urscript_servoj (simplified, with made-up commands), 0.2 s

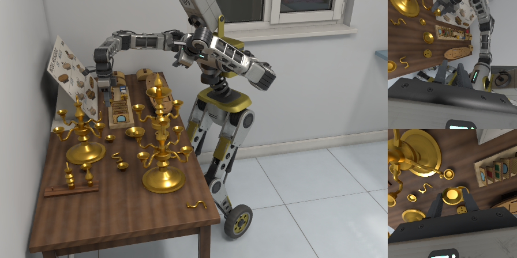R joints 100 20 -93 64 -81 95 84, 548 -118 982, -1 1 -100, -64 -77 0, 45. L joints 104 56 -67 84 -37 96 5, 408 186 1213, -12 -79 -61, -66 -39 64, 24. Torso joints 363. Base. Camera 1362 1297 1743, -59 -63 -50, -73 69 -1
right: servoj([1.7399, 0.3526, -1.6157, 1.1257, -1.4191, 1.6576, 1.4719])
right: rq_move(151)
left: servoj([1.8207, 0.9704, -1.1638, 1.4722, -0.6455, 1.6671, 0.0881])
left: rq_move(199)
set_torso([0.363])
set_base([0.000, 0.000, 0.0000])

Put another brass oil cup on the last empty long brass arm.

right: servoj([1.7371, 0.2789, -1.6212, 0.9711, -1.4372, 1.6574, 1.3867])
right: rq_move(175)
set_base([0.000, 0.000, -0.0001])
